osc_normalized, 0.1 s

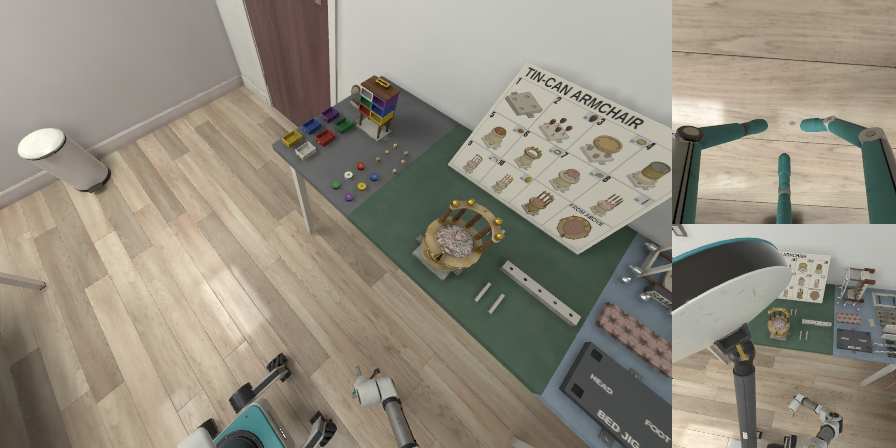R 462 -150 85, 0 1 -100, -44 -90 -1, 45, tips 0 -29 199, 25 15 200, -25 15 200. Base. Camera 488 41 1453, 30 33 -89, 74 -68 -1

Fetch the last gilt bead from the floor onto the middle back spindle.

[0.000, 0.000, 0.000, 0.000, 0.000, 0.000, 0.48, 0.000, 0.000, 0.000, 0.000, 0.000, 0.000, 0.000, 0.000, 0.000, 0.081, 0.000, 0.000]
